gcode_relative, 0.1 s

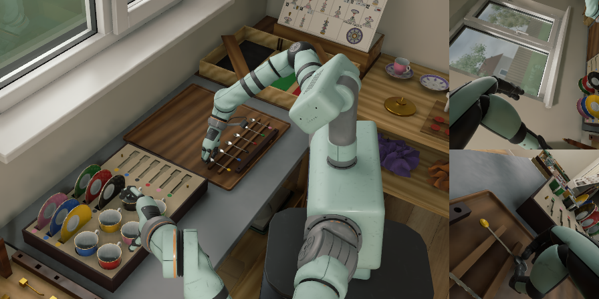R 412 -393 17, 0 0 -100, 40 92 0, 5, tips 15 26 90, 15 50 92, 5 37 58. L 471 309 451, 59 -26 -77, -30 81 -50, 81, tips 13 10 103, 18 -89 104, 3 -90 105. Camera 241 1026 1259, 7 -77 -64, -99 -15 7

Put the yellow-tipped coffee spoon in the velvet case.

T1 G91 G1 X0.6 Y0.2 Z10.6 A0.0 B0.0 C-0.5 S0.0
T1 M100 (thumb) -0.4 1.0 -0.5
T1 M100 (index) 0.0 -1.0 -0.5
T1 M100 (middle) 0.0 0.0 -1.3
